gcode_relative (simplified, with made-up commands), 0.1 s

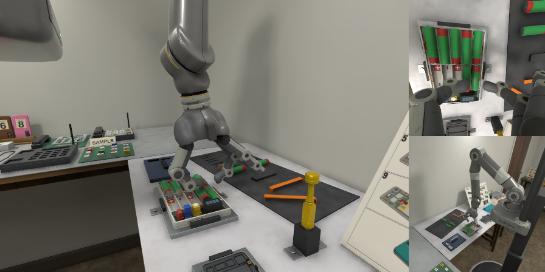R 411 -18 49, 14 -2 -99, 98 -13 14, 25, tips 0 -26 158, 30 118 163, 0 22 161, -30 118 163. Camera 184 -407 270, 47 85 -24, 87 -49 -3

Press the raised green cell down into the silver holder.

G91 G1 X1.0 Y-0.1 Z-2.9 A0.0 B0.0 C0.0 S25.4
